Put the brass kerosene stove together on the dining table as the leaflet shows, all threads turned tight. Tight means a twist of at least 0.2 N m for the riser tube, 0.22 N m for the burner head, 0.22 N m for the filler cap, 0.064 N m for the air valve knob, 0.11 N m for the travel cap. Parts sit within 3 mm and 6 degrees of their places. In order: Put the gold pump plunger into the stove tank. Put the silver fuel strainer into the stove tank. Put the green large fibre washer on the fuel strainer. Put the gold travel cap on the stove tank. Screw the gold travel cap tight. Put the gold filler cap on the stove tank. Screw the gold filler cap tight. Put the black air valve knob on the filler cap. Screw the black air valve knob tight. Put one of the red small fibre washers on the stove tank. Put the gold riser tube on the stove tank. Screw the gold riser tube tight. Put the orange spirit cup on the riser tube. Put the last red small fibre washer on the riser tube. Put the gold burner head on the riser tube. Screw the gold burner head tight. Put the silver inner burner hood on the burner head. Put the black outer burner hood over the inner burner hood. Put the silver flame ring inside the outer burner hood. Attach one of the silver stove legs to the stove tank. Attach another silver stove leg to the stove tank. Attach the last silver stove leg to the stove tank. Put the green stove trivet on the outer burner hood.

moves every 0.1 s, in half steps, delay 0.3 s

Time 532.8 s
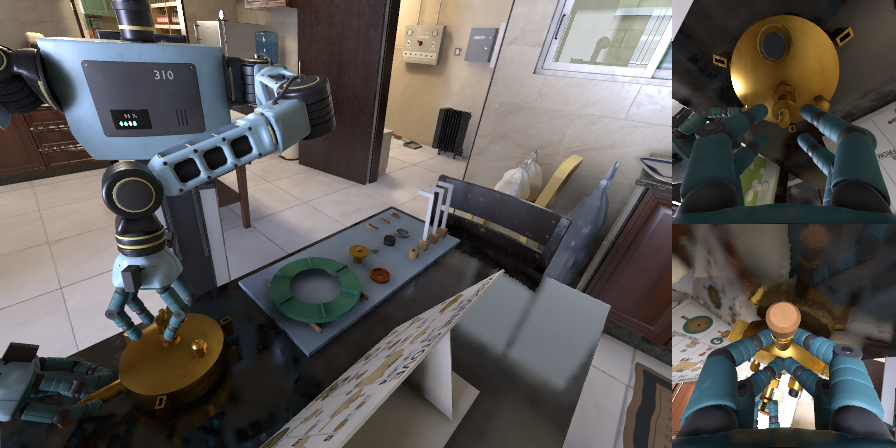C531 R411620322569563536434534567015t518484630i519514630m481505631r481495631e324558355 L434599336501599483599501511031t519524631i519476631m481476631r481524631e487524396

Lt500501500i500499500m500504500r500496500
L500498502m500504500r500496501
Lm500504500
Lm500504500r500496500
Lm500504500r500495500
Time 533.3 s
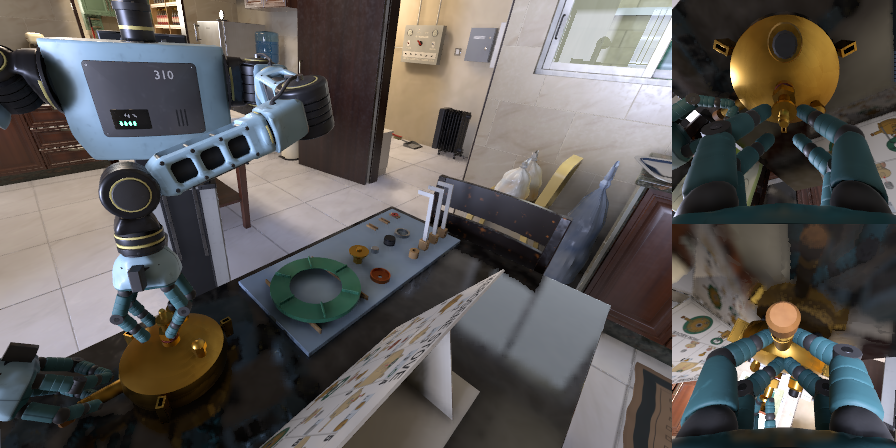C531 R411620322569563536434534567015t518484630i519514630m481505631r481495631e324558355 L434599336503599483597501523024t518520631i519480631m481482631r481518630e486524396

L501498504500502500500m500504500r500495500
L498498502500520500500m500504500r500495500
L494498503500544500500m500499500r500495500
L490500503500580500500r500495500
L486500504500608500500r500495500
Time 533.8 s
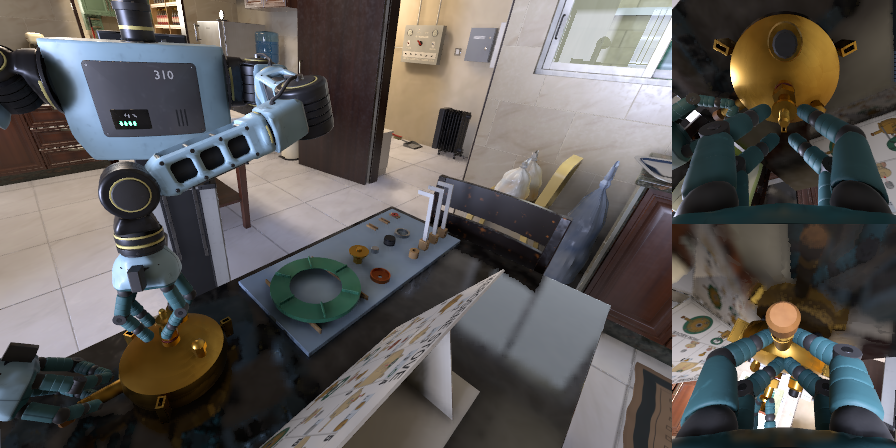C531 R411620322569563536434534567015t518484630i519514630m481505631r481495631e324558355 L434599336503599484597501523026t519521631i519479631m481488631r481512631e486524396

L485500506500628500500t500497499i500504499m500504499r500497498
Rt501514494i500480491 L485500510500634500500t500496500i500503500m500503500r500497500
L486498514498638502500t500495500i500504500m500504500
L488498518498638502500t500501501i500499501m500503501r500499501
L491498519498638502500t500501500i500499500m500504500
